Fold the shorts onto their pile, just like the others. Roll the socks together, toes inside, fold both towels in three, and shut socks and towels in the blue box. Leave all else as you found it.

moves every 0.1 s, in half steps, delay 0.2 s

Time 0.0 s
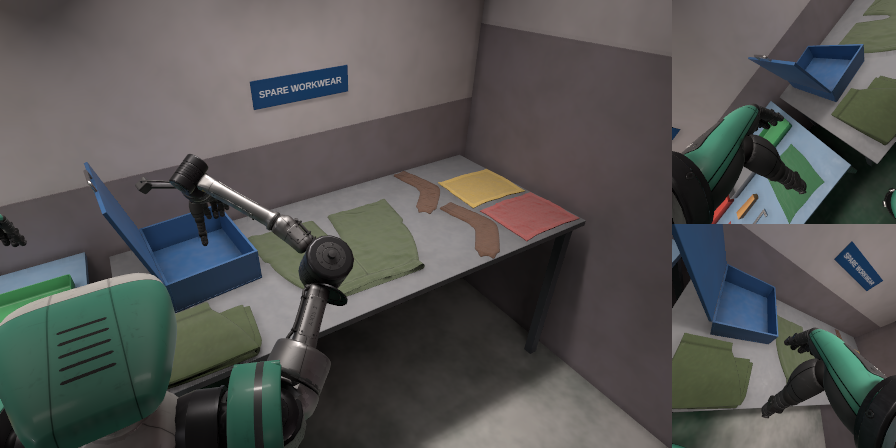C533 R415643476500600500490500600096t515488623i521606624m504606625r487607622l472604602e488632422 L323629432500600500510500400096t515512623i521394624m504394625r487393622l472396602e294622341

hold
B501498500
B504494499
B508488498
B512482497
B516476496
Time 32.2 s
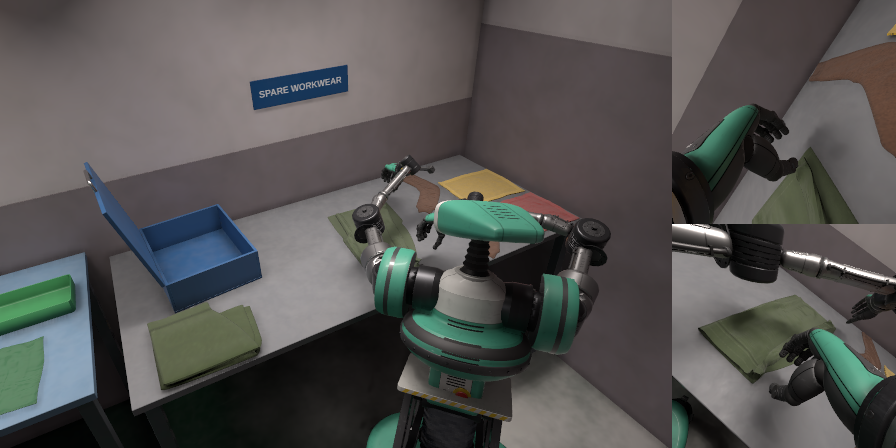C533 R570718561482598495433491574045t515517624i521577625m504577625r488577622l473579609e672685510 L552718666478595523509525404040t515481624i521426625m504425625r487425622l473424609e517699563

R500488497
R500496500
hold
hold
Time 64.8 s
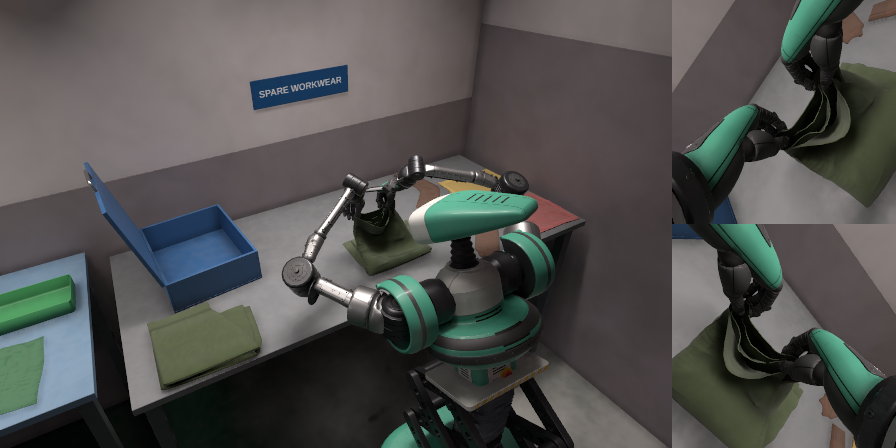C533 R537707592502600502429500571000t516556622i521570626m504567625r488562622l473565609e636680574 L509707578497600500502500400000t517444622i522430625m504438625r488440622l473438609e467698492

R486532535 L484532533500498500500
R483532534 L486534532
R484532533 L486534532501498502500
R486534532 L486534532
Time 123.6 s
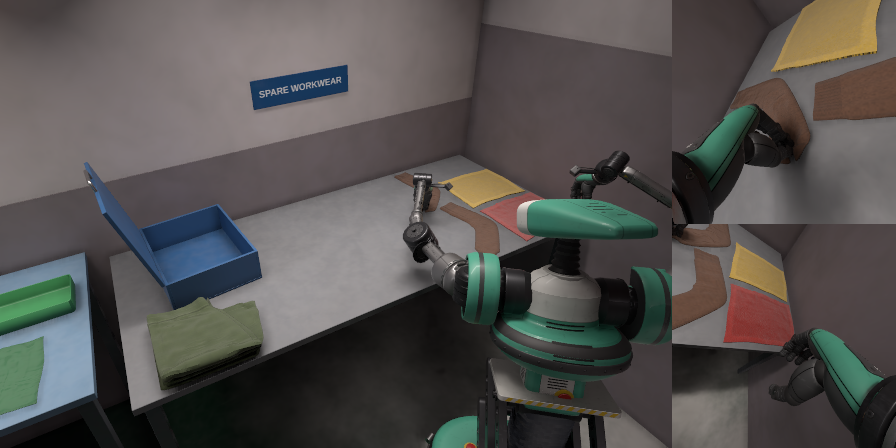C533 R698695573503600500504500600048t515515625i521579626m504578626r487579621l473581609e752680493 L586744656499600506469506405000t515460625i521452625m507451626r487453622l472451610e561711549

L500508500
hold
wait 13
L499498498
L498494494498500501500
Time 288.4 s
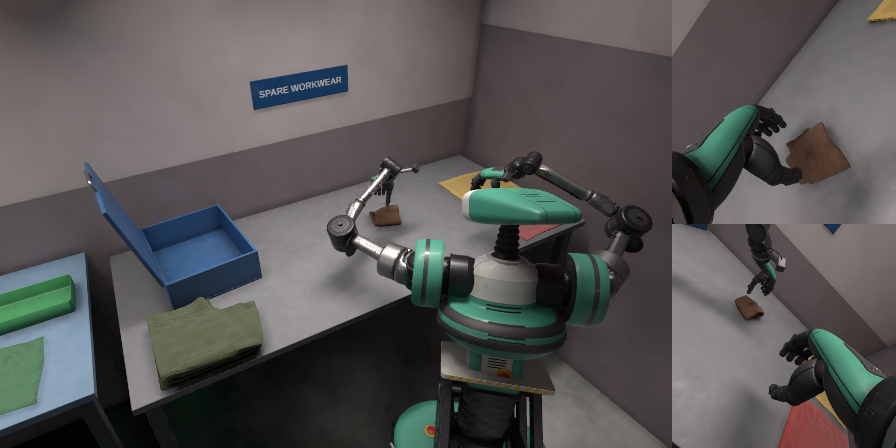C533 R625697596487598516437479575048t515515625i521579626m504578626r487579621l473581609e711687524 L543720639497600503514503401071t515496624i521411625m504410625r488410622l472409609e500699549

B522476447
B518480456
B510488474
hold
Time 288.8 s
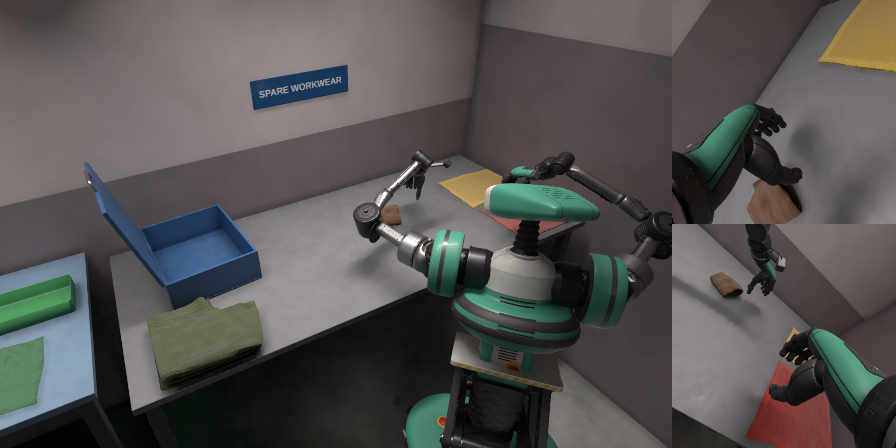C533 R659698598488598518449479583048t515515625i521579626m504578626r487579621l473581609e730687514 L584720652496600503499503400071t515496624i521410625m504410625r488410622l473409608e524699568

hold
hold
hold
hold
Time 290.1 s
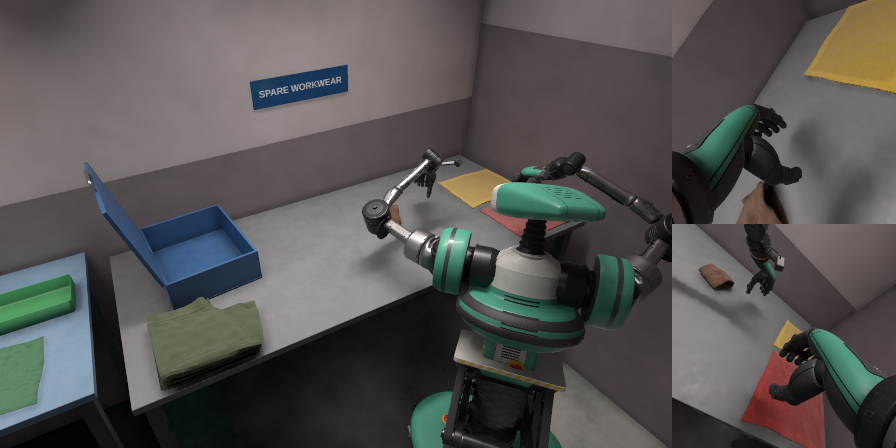C533 R659698597490598519454479586040t515519625i521575626m504574626r487575621l473578609e732686512 L587720651497600503493503400058t515489624i521417625m504416625r488416622l473417610e527699569

R502504499497530500500t500507499i500496499m500498499r500496500l500495500 L552500487500526497500t500490500i500511500m500511500r500511500l500508500
R501508502497532500500t500501500i500498500r500498500l500499500 L557500486502530499500i500504500m500501500r500505500l500503500
R501510502499534498500t500501500r500499500l500498500 L558502488502530499500t500502500i500501500m500501500
R503514500498534501500t500499500 L558502488500530497500t500498500i500502500m500503500r500502500l500501500
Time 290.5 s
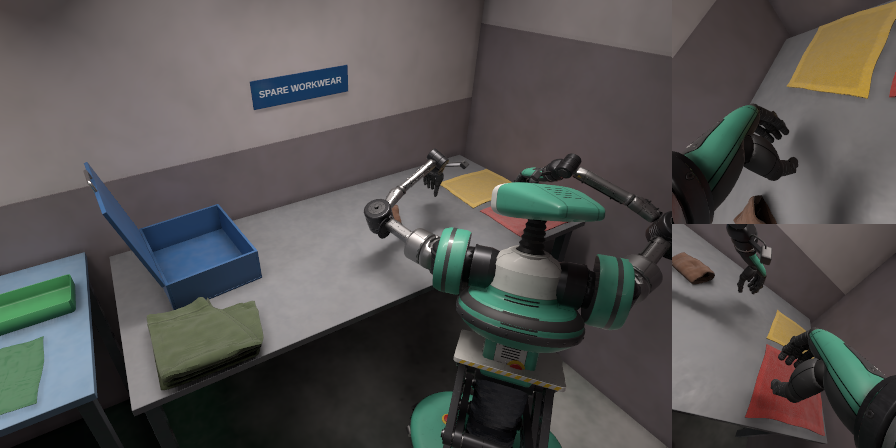C533 R660699597494598519474480594032t515524624i521570625m504571625r487571621l472575610e731683512 L598720648498600505474504403036t515478624i521428625m504426625r488428622l473426609e529700571

R503516500498534501500 L556502489500530497500t500492499i500506499m500504500l500502500
R506518501497534500500 L553502489502532496500t500499500i500502500m500501500r500501500
R506520501499534498500 L553504489502532496500t500496500i500503500m500502500e514498510
R506524501499534498500 L552504490500530497500t500502500i500498500m500501500
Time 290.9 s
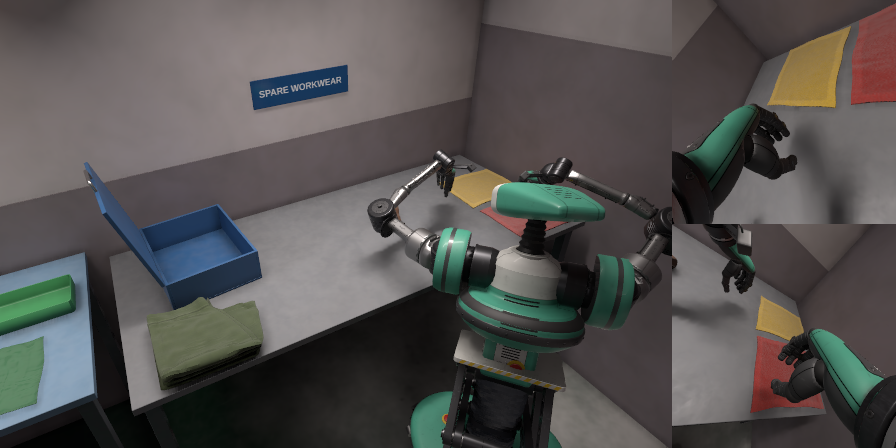C533 R661702597497598519494481598032t515524624i521570626m504571625r487571621l472573609e729681513 L608721647501600505457505410029t515474624i521431625m504429625r488429622l473427609e532701574

R507526503497534500500 L553504492502530499500t500501500i500499500
R507528503497534500500 L553506492502530499500
R507530503497534500500 L552508490500530497500
R507532503497534500500 L550508491500530497500
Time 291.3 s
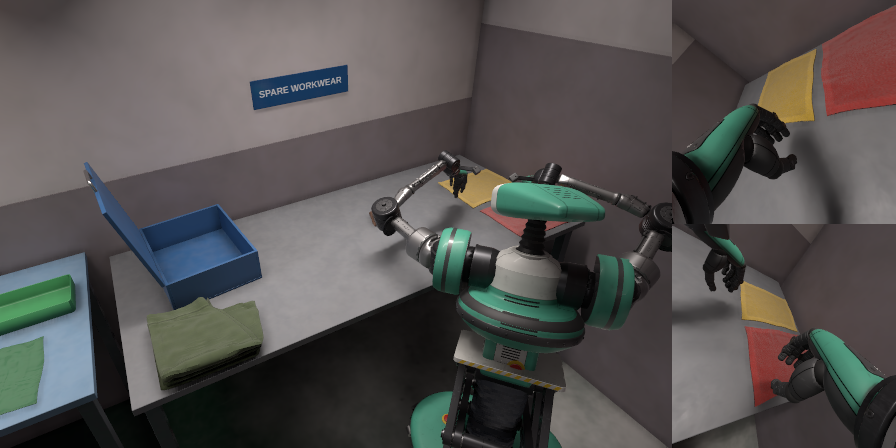C533 R662707598502598517518483597032t515523624i521570626m504571625r487571621l472573609e726679516 L619722645503600506438506421031t515476624i521430625m504430625r488429622l473427609e537701576

R510532503497534500500 L550508491500530497500
R510536503497534500500 L549508492502530496500
R510538503498534501500 L549510492502530496500
R510540503498534501500 L549512492502530499500
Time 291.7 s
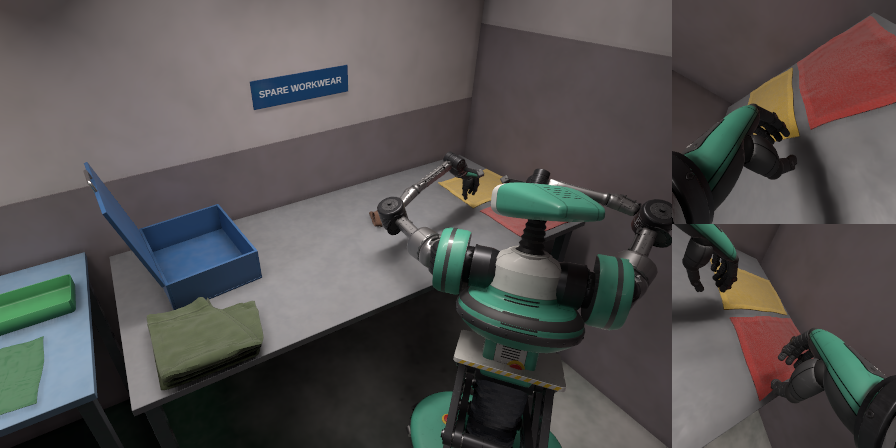C533 R664715598506599514543485589032t515523624i521570626m504571625r487571621l472573609e722679520 L631724643507600505422509438031t515476624i521430625m504430625r488429622l473427609e542703579

R510542503499534498500 L549514492502530499500
R511544505497534500500 L547514493500530497500
R511550505496532501500 L548524495500528497500
R513556505497532502500 L550536494502524499500e537510510
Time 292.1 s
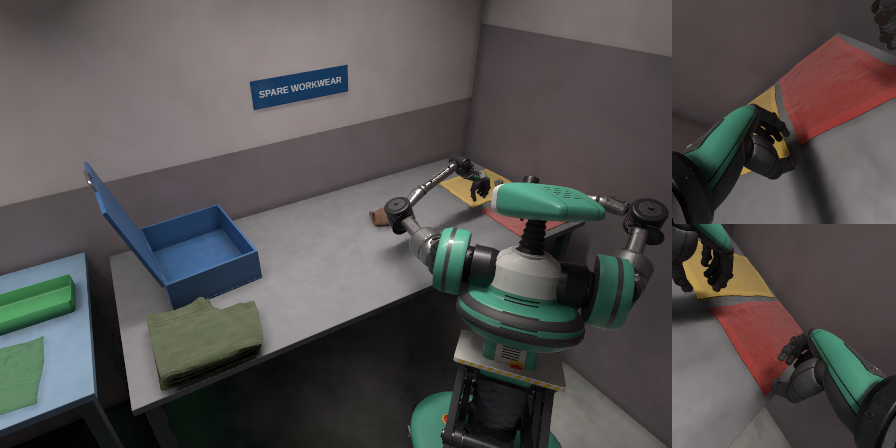C533 R666723599508599512561486578032t515523624i521570626m504571625r487571621l472573609e717681525 L639727642509600504412510454031t515476624i521430625m504430625r488429622l473427609e549705582

R515566504497530502500 L541554495500518500500
R512570503497524502500 L528560497500512500500
R508564501497514502500 L513560498
R503550500 L506544501
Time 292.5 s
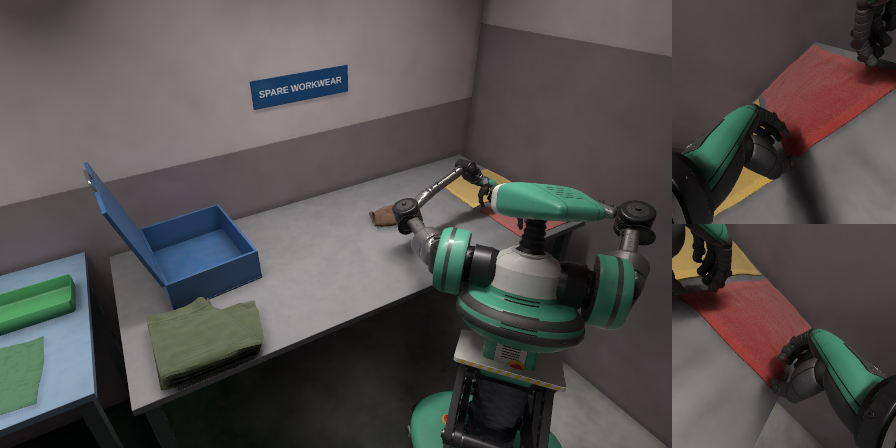C533 R669738600508599507577489563032t515523624i521570626m504571625r487571621l472573609e714686529 L648738641510599503406510467031t515476624i521430625m504430625r488429622l473427609e555709583

R502526499 L502524499
hold
L499500498
hold
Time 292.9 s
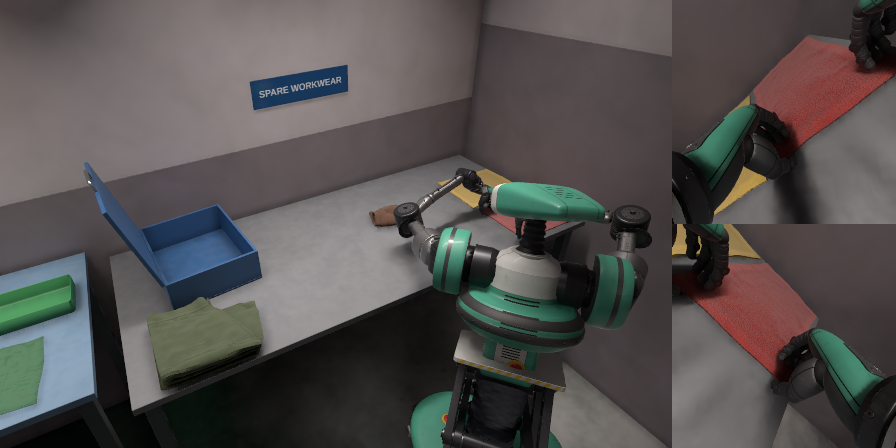C533 R670743600508599506577490563032t515523624i521570626m504571625r487571621l472573609e714690530 L648742641510599503406510467031t515476624i521430625m504430625r488429622l473427609e555711583

hold
R500500500 L500500500
R500502500 L500502500
R500504500 L500504500
R500506500 L502506499
R500506500 L502504499
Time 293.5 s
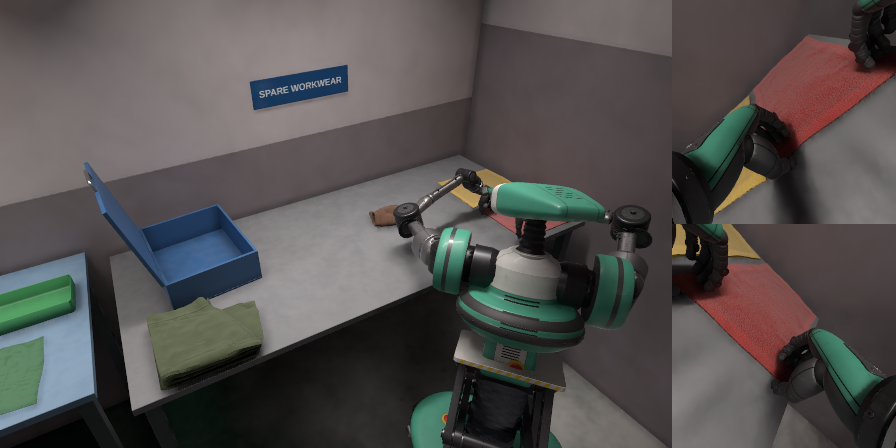C533 R670743600508599506577490563032t515523624i521570626m504571625r487571621l472573609e714690530 L648743641510599503406510467031t515476624i521430625m504430625r488429622l473427609e555712583

R500506500 L502504499
R500506500 L500506500
R500506500
L500506500t500501501
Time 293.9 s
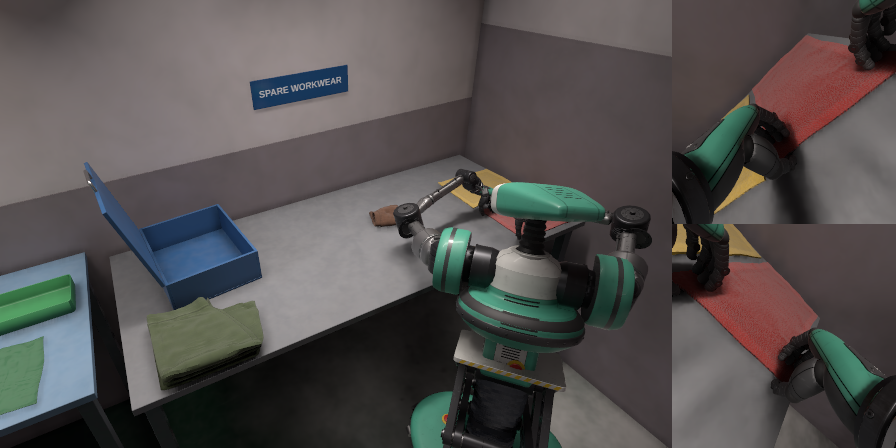C533 R669744600508599507577490563032t515524624i521570626m504571625r487571621l472573609e714690530 L648743641510599503406510467031t515476624i521430625m504430625r488429622l473427609e555712583

hold
hold
Rt500499501
hold
Rt500498501 Lt501502500
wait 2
Lt501502501
hold
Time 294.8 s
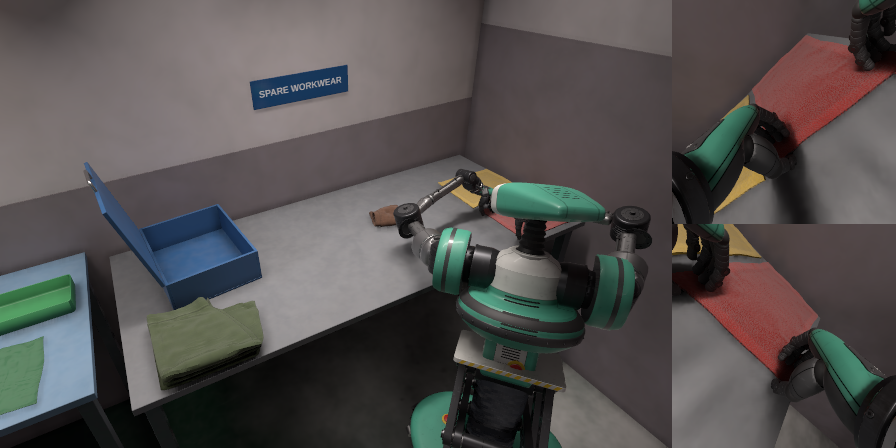C533 R669744600508599507577490563031t515524625i521570626m504571625r487571621l472573609e714690530 L648743641510599503406510467031t515476625i521430625m504430625r488429622l473427609e556712583

hold
Rt500505500i500494500m500496501r500495500l500496500 Lt501496500i500505500m500505500r500506500l500505500
Lt500495500
Rt500506500i500494500m500495501r500495500l500495500 Lt500495500i500505500m500505500r500506500l500505500
R503506500t500506500i500494500m500494500r500495500l500495500 Lt500494500i500505500m500505500r500506500l500505500
Rt500506500i500494500m500494500r500495500l500494500 Lt500494500i500505500m500505500r500506500l500505500
Rt500507499i500494499m500493499r500495500l500494500 L501506502t500494500i500505500m500505500r500506500l500506500
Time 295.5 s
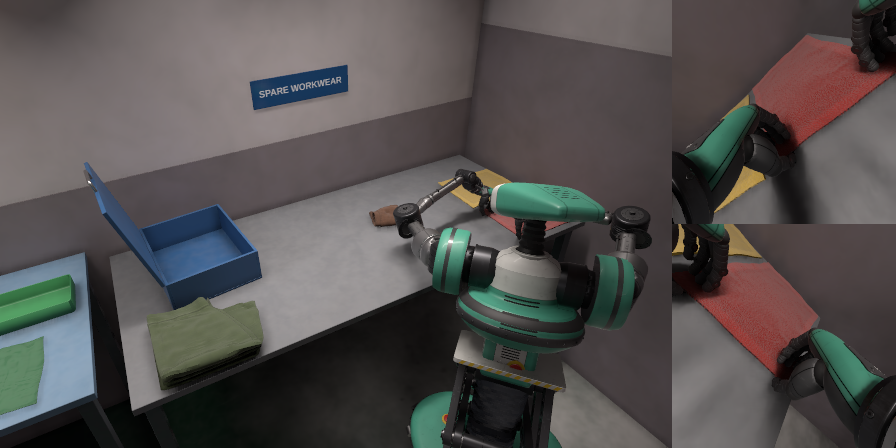C533 R669744600508599507577490563021t515528625i521563626m504565626r487565621l472567610e714690530 L648743641510599503406510467022t515473625i521436625m504436625r488436622l472433609e555712583

Rt500507499i500493499m500494499r500495500l500494500 Lt501493499i500505500m500505500r500506500l500506500
Rt500507500i500494500m500494500r500495500l500494500 Lt501493499i500505500m500505500r500506500l500506500
Rt500505500m500495500r500495500l500494500 Lt500493500i500506500m500505500r500506500l500506500
Rt500507500i500494500m500494500r500495500l500494500 Lt500494500i500506500m500506500r500506499l500506500
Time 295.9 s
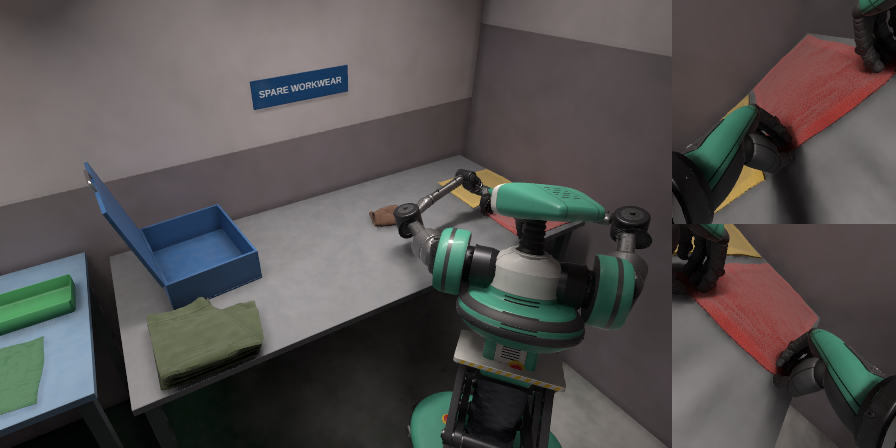C533 R669744600508599507577490563009t515533625i521556626m504559626r487558622l472560610e714690530 L648743641510599503406510467011t515467625i521442626m504442626r488444622l472441609e555712583

Rt500509499i500493499m500493499r500495500l501494500 Lt500493499i500507499m500506499r500506499l500506500
R500508500t500509499i500492498m500497499r500495500l501494500 Lt500490499i500507499m500507499r500505500l500506500
R500508500t501512497i499494498m500495498r500493500l500495499 L500508500t500495499i500507499m500503499
Rt502523491i498489496m500492496 Lt500490497i500504499m501505498
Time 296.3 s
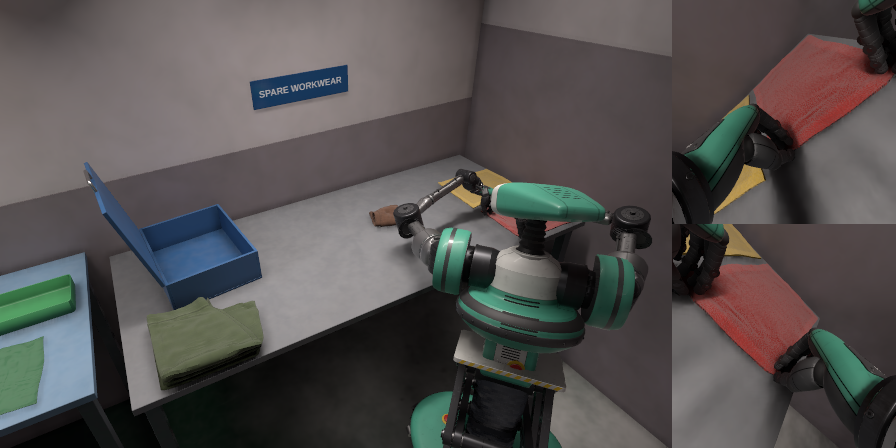C533 R670744600508599507577489563001t515538626i522550626m504556627r487552622l472552610e714690530 L649743641510599503406511467002t515464626i521448626m504445627r488452622l472449610e555712583

Rt504533484i498485493m500488495 Lt502478491i499510496m501508496
R502506499t505534482i498482491m501488494 Lt504467485i498514493m501512494
Rt506530484m501490495 Lt504466483i498516492m501513494
hold
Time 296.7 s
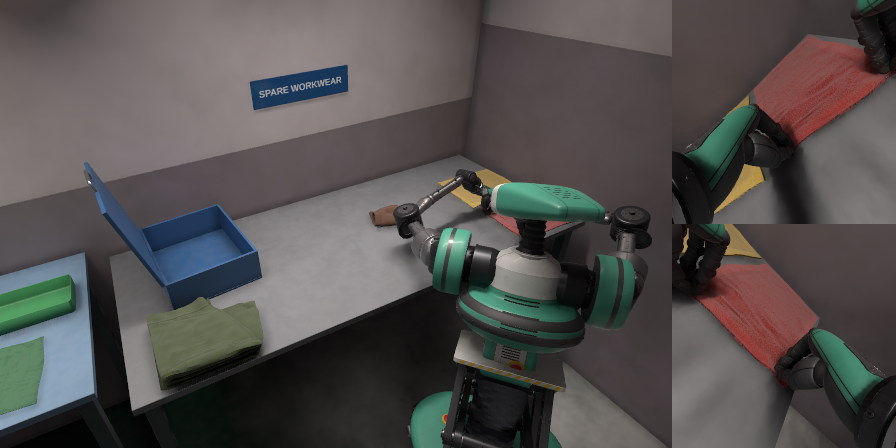C533 R669744600508599507577489563000t513546623i521550625m504551624r487546622l472549609e714690530 L649743641510599503406511467000t514457624i522451625m504448625r488453622l472451610e555712583

R500506500 L500506503500500500500t506472485m501508496
Ri497482491
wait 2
R500506500
hold
R500508500
L500508503
hold
R500506500
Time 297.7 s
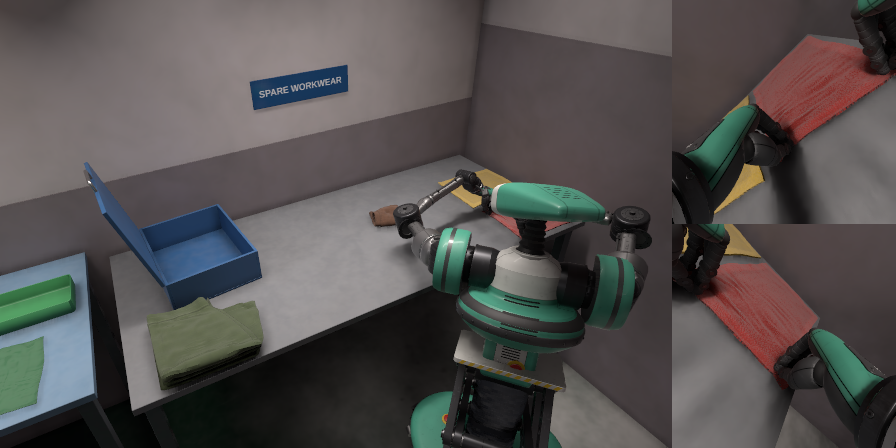C533 R669744600508599507577489563000t513547623i522549625m504551624r487546622l472549609e714690530 L649744641510599504406511467000t514455623i521450625m505451625r488453622l472451610e555712583

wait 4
R503498500 L500498503
R503488500 L500488503
R503472500 L501472504
R500456500 L500458503
R503448500 L503450500
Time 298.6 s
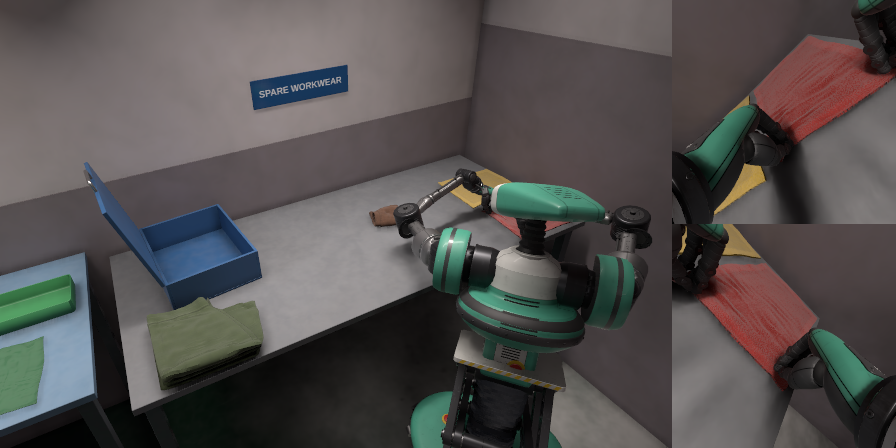C533 R670742600508599506577490563000t513548622i522549625m504551624r487546622l472549609e714689529 L649742642510599503406510467000t514455623i521450625m505450625r488453622l472451610e556711583

R504450502 L506450501
R508452504500502497500 L510452503
R511454505t506525487i497485493r500504500l501504500 L509456506
R508464504502500499500 L510464503
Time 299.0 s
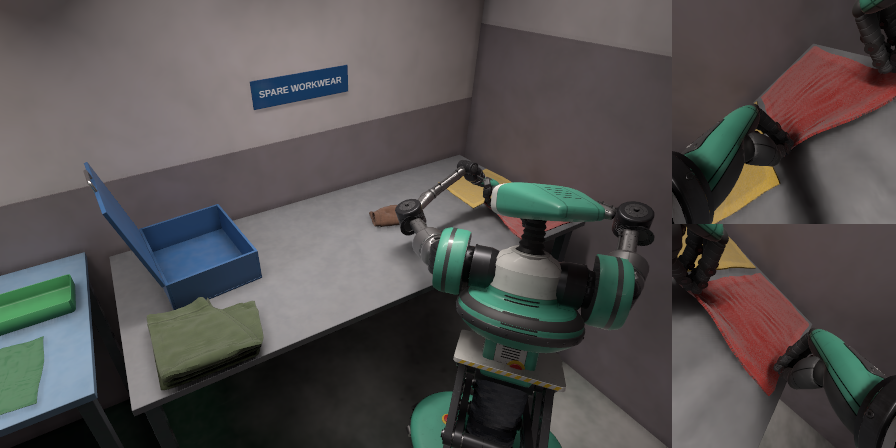C533 R671732601509599507577489562000t513548622i522549625m504551625r487546622l472549609e714685528 L650732642510599503406510467000t514455623i521450625m505450625r488453622l472451610e558708584

R507474503t505521490i497487494m501494497 L507474503
R504486502t503511495i498492497m500497499 L506486501
Rt502503498i499496499m500499500 L503494500
Rt501496500i500499500m500501500
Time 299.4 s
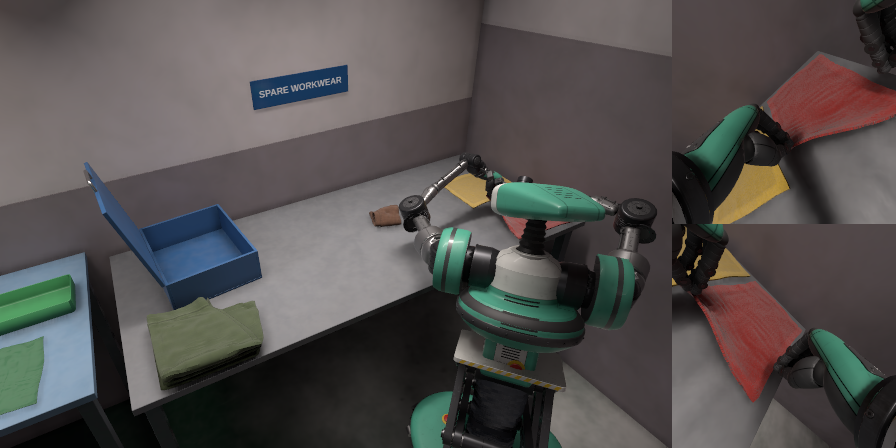C533 R672726601509599507577488562000t513548623i523551626m503552625r487550622l473553609e714682528 L651726643510599503406510468000t514455623i521450625m505450625r488453622l472451610e561705585

Ri500501500
Rt501500499i499500500m499500500
Ri501502501r500501500l499501501
R496502498t501493501i501509502m499507501r500509501l498508502 L497506500
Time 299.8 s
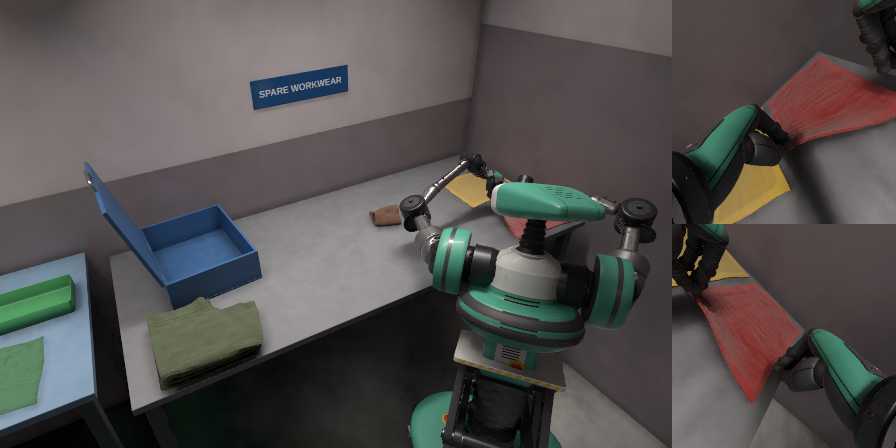C533 R672726601509599507577488562000t512543623i522549625m503553625r487550622l473553609e714682528 L651726643510599503406510467000t514455623i521450625m505450625r488453622l472451610e561705585

R492506499498500501500t501479502i502523503m500516502r500520501l498516502 L496512498
R487510499t501473502i501528502m500520501r500523501l501520500 L493516497
R484512499498500504500t501478500i500521500m501519499r501515499l501515499 L493520497
R484514499498500504500t501489499i498512498r501509499l501509499 L492524496
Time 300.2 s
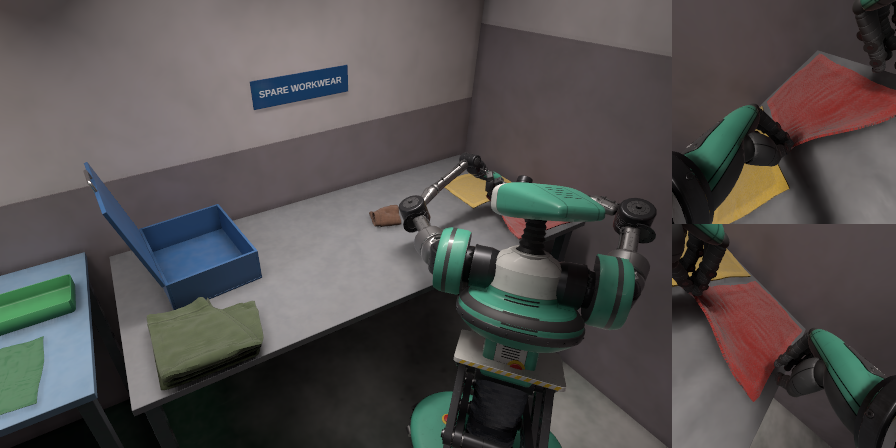C533 R671727601509599506577489562035t514521625i524572629m503570627r487572623l472571611e713683528 L650728643510599503406510467000t514455623i521450625m505450625r488453622l472451610e560706584

R484516499496500505500i498507498r500505499l500507499 L493526493
R487518499t500499500i499502498 L491526494e483504497
R488518501497502502500 L492526496
R491520501497502502500t501501501i499498499m501500500r500501500 L490526497
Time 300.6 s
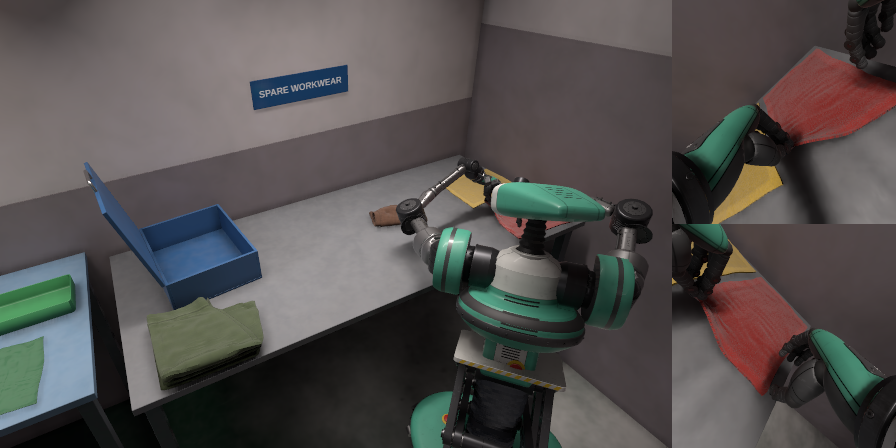C533 R668730601506600505578493563050t514515624i522580626m503579625r488578622l472579609e712684530 L649733642510599503406510467000t514455623i521450625m505450625r488453622l472451610e557708584

R492520503498502504500 L491526494
R496520501500502503500 L492524496
R497518502500504503500 L492522496
R498516501 L495518496
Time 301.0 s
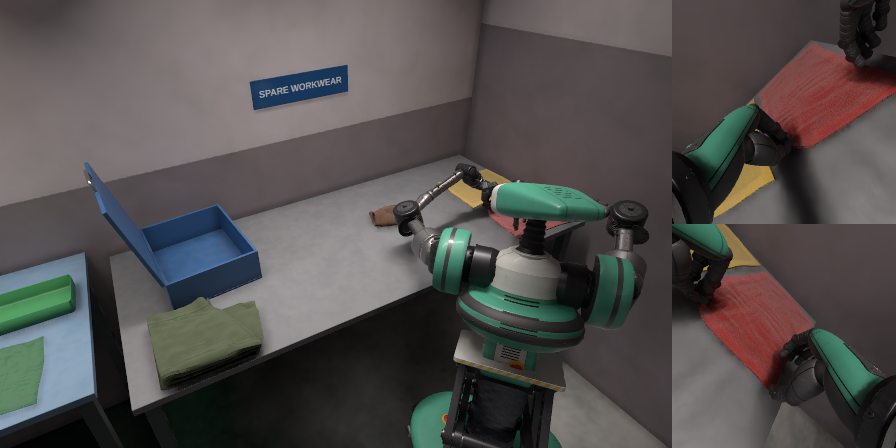C533 R666735602504600503579495561048t515516625i521578625m504579625r488579622l472580609e711686531 L647739641510599503406510467000t514455623i521450625m505450625r488453622l472451610e555710583

R498512501498502501500 L498512497
L499506498
hold
R500500500
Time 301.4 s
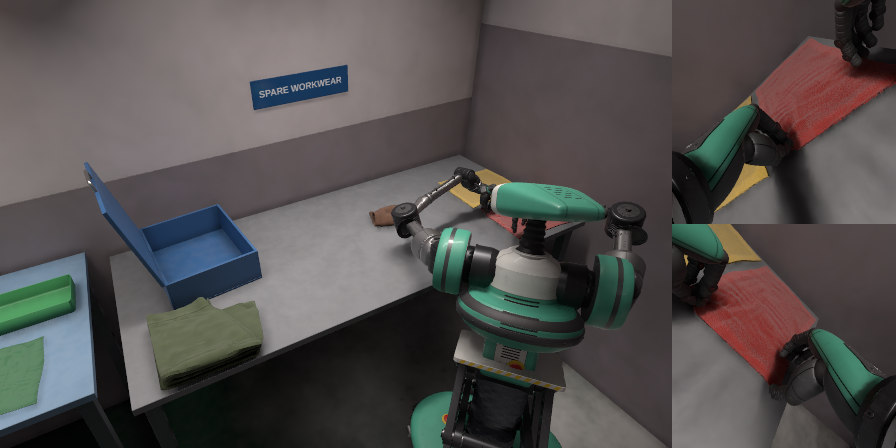C533 R666737602503600502580496560048t515516625i521578625m504579625r488579622l472580609e710688532 L647741641510599503406510467000t514455623i521450625m505450625r488453622l472451610e553711583

hold
Rt500501500r500499500l501499500
R500504500t500502500i500499500r500498500
R498512501t500507499i500496500m500498500
R497518502t500502500i500499500m500499500l500499500
R498518504502500499500t500506499i500497499m500498499
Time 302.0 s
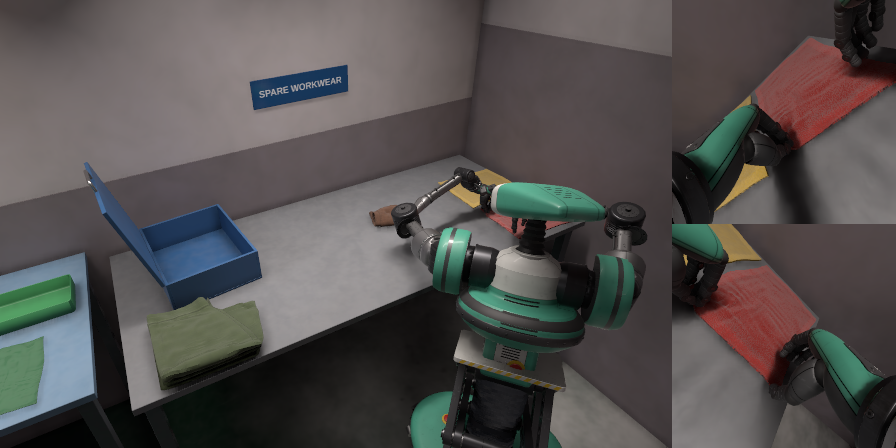C533 R666738602503600502580496560046t515517625i521577625m504579625r488578622l473580609e710688532 L647741641510599503406510467000t514455623i521450625m505450625r488453622l472451610e553711583

R500516503t500497500i500501500m500499500
R500518503502500499500
R498514501
hold
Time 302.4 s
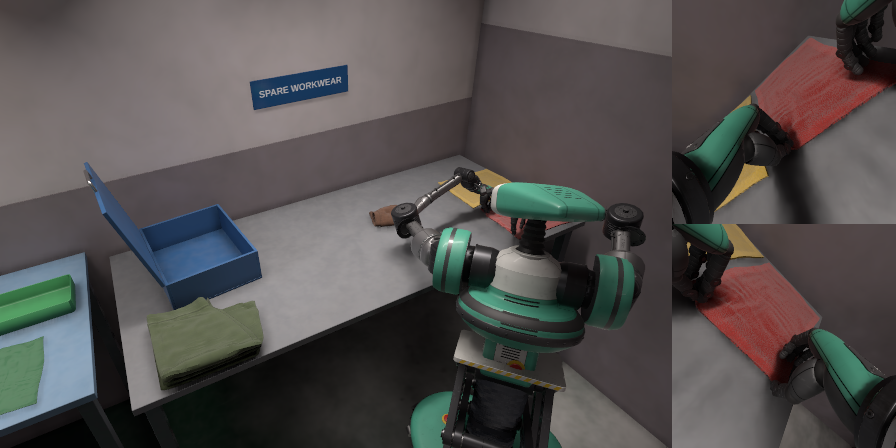C533 R666742603504600503580495560043t515519624i521576625m504577625r488577622l473579609e710690532 L647741641510599503406510467000t514455623i521450625m505450625r488453622l472451610e553711583

R500500500
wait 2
R500500500
R500502500
R500504500
R500506500
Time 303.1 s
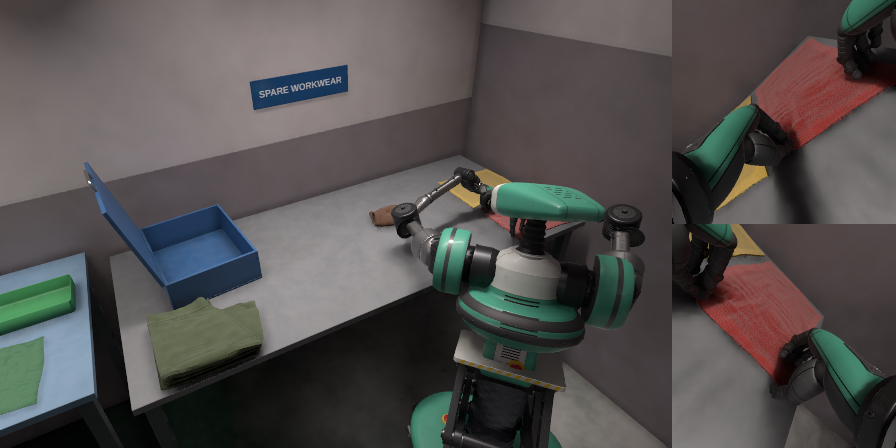C533 R665743603504600503580495560044t515517624i521576625m504577625r488577622l473579609e710690533 L647741641510599503406510467000t514455623i521450625m505450625r488453622l472451610e553711583

R500506500
R500506500
R500506500
R500508500
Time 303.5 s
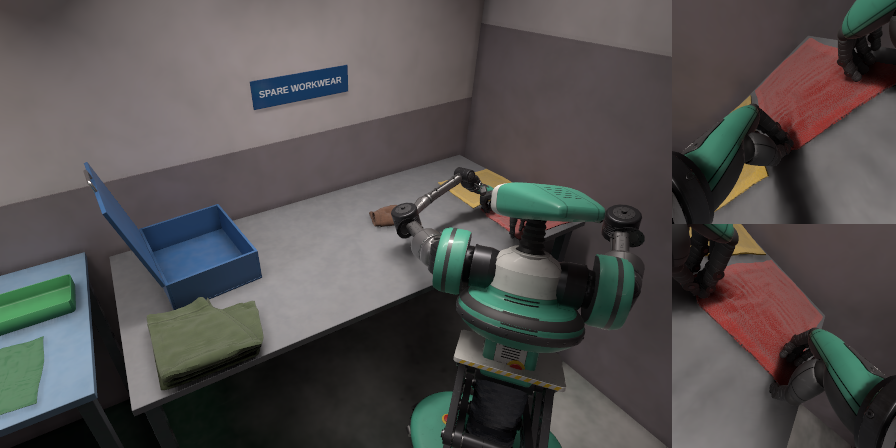C533 R665744603504600503580495560044t515517624i521576625m504577625r488577622l473579609e710691533 L647741640510599503406510467000t514455623i521450625m505450625r488453622l472451610e553711583

hold
R500506500i501500500
hold
Rm499499500
Rt500500501
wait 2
R502506499t500499500
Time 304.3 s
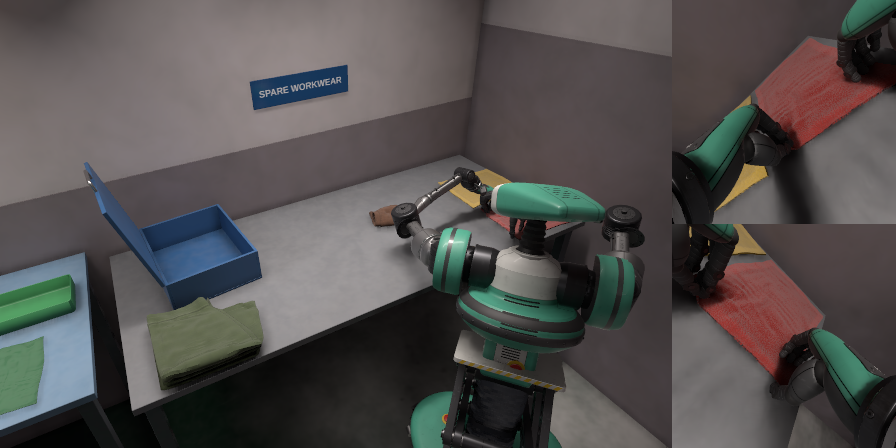C533 R665744603504600503580495560044t515518625i521576625m503576625r488577622l473579609e710691533 L647741640510599503406510467000t514455623i521450625m505450625r488453622l472451610e553711583

hold
Rm501500500
Rt500499500
R499504498i499500500
hold
Rr500499500
Rt500504500i500495500m500495500r500495500l500495500
Rt500505500r500495500
Ri500495500m500495500r500495500l500495500
Rt500505500i500495500m500495500r500495500l500495500
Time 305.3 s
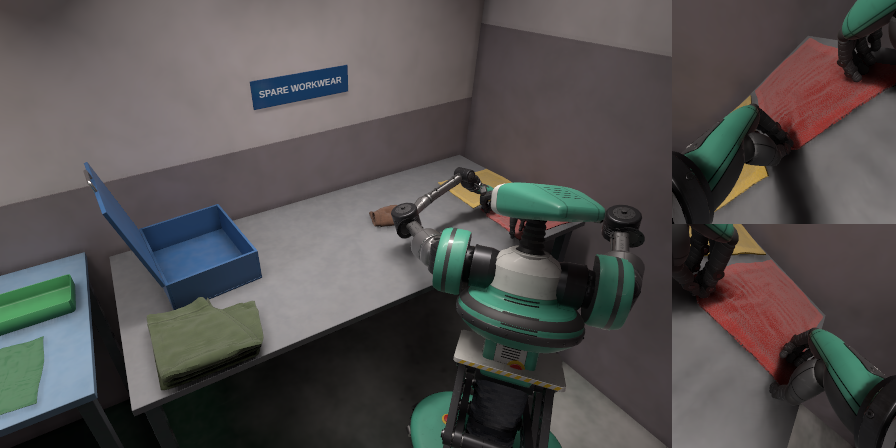C533 R665744603504600503580495560041t515518624i521574625m504574625r488574622l473576609e710691533 L647741640510599503406510467000t514455623i521450625m505450625r488453622l472451610e553711583

Rt500505500i500495500m500495500r500495500l500495500
R502506499t500505500i500495500m500495500r500495500l500495500
Rt500505500i500495500m500495500r500495500l500495500
Rt500506500i500495500m500495500r500495500l500495500
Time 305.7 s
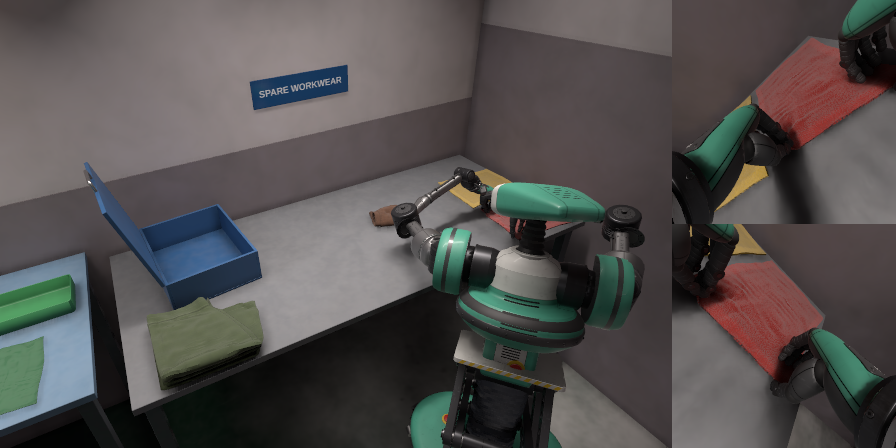C533 R665744603504600503580495560031t515522625i521568626m504568625r488567622l472569609e710691533 L647741640510599503406510467000t514455623i521450625m505450625r488453622l472451610e553711583

Rt500506500i500494500m500495500r500495500l500495500
Rt500507500i500494500m500495500r500495500l500495500
Rt500507500i500494500m500495500r500495500l500495500
Rt500507500i500493500m500495500r500495500l500495500
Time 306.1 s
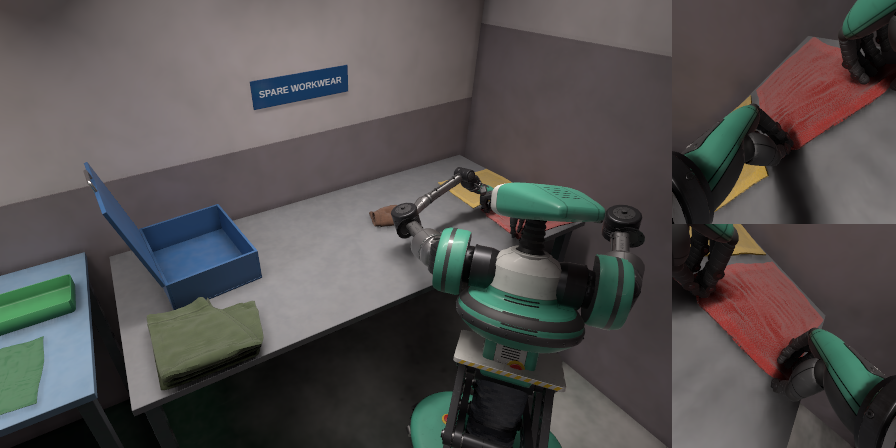C533 R665744603504600503580495560022t515526625i521563626m504563625r488561622l472563609e710691533 L646741640510599503406510467000t514455623i521450625m505450625r488453622l472451610e553711583

R500506500t500508499i500493499m500495500r500495500l500495500
Rt500508499i500492499m500495500r500495500l500495500
Rt500507499i500493499m500495499r500494500l500494500
Ri500493499m500494499r500494500l501494500
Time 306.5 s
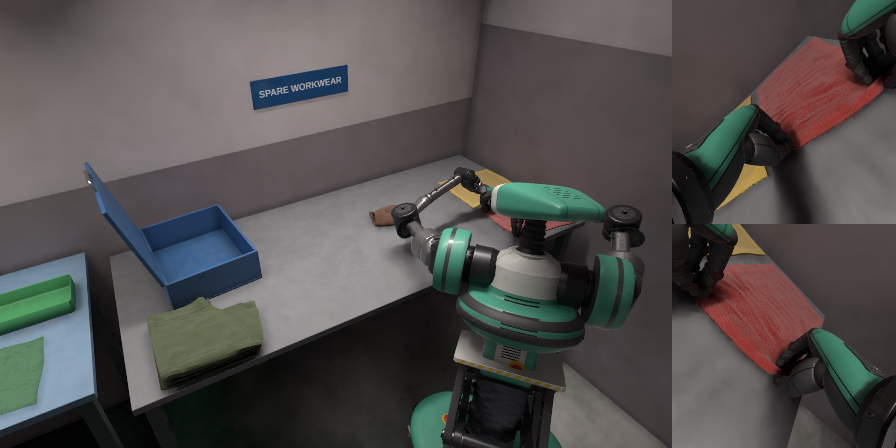C533 R666744603504600503580495560007t515535625i521556626m504557626r488554622l472556609e710691533 L647741640510599503406510467000t514455623i521450625m505450625r488453622l472451610e553711583

Rt500507499i500498499r500494500l501494500
Rt500503499m500497499
Rt501516495i499490497m500496498
Rt502527489i499483494m500492496
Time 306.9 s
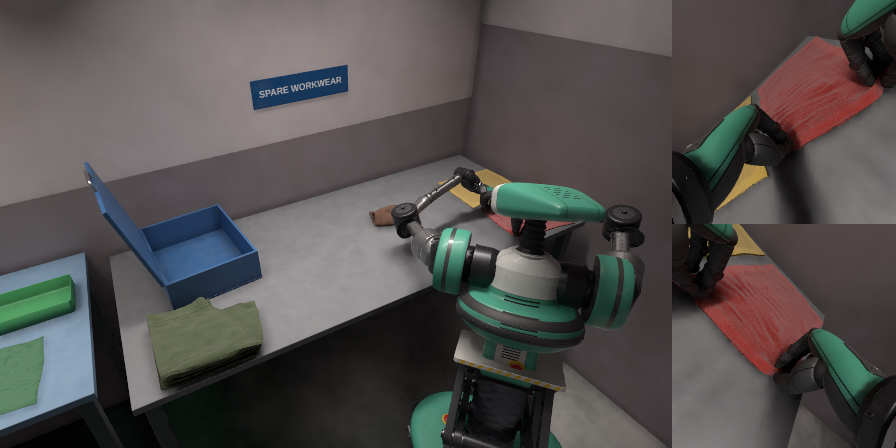C533 R666744603504600503580495560004t516536625i521554626m504555626r487547622l473549610e710691533 L647741640510599503406510467000t514455623i521450625m505450625r488453622l472451610e553711583

R499506498t504535483i498479491m501490495
hold
hold
hold
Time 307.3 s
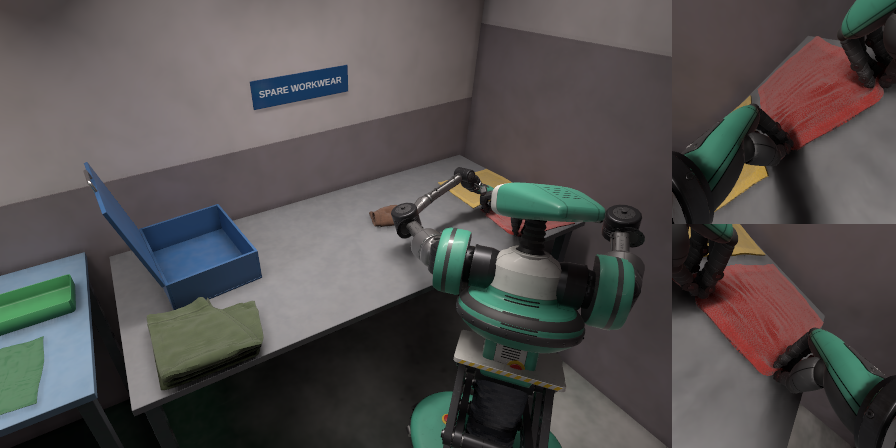C533 R666744603504600503580495560000t516538625i523552626m504553625r487547622l473548609e710691533 L647741640510599503406510467000t514455623i521450625m505450625r488453622l472451610e553711583

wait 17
R502498499 L501492502
R502488499 L504484502
R502472499500500497500 L508472504500502500500
R503456500 L510464503
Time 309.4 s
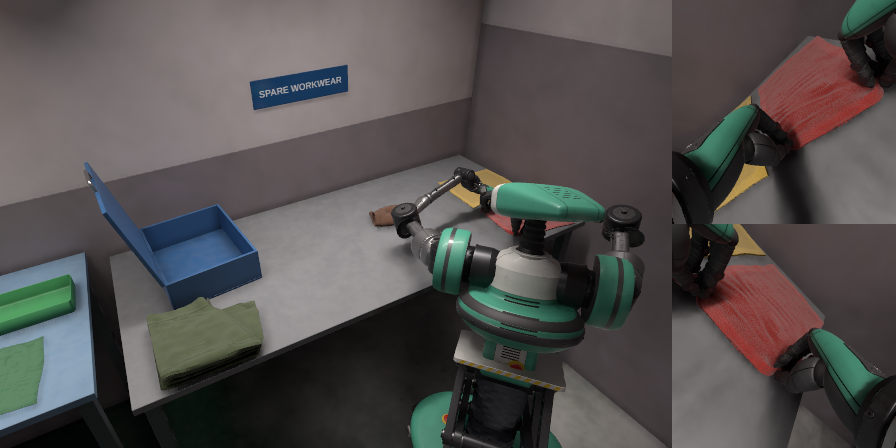C533 R666743603504600503580495560000t516539624i522553626m505553625r487547622l473548609e710690533 L647740641510599503406510467000t514455623i521450625m505450625r488453622l472451610e554711583

R504450502502500496500 L510458503
R507450503 L511458505
R510452503502500496500 L511460505
R513454505 L509460506
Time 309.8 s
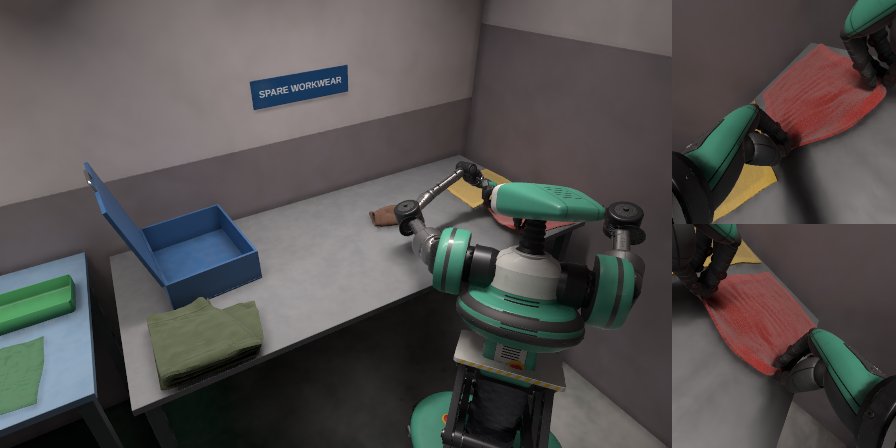C533 R666735604506600504580493560000t516539624i522553626m505552624r487547622l473548609e709686532 L648733641510599503406510468000t514455623i521450625m505450625r488453622l472451610e557708584

R511464505503500498500 L508468501
R508474504 L506476501
R504486502 L503490500
L501496502
